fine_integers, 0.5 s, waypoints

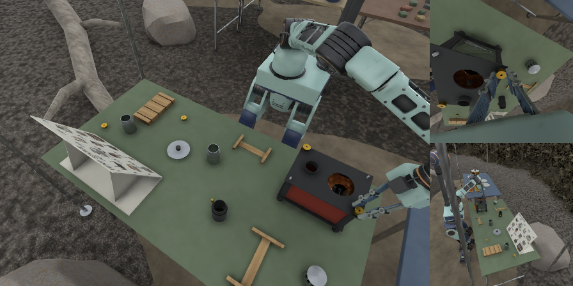R 446 431 193, 21 -28 -94, 80 61 0, 25. Base. Camera 905 207 866, -50 -33 -80, -54 84 0
44572,43074,19250,12488,25225,-2246,2516,0,0,0

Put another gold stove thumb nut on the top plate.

44570,43074,19150,12482,25234,-2262,3656,-8,-2,0
